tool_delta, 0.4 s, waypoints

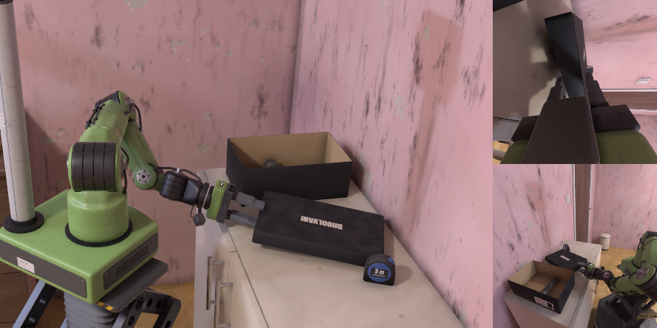R 80 967 1527, 96 22 -17, 21 -98 -3, 42. Camera 1799, 3 48 88, 100 -5 0

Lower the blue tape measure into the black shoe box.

R500500505506500500514
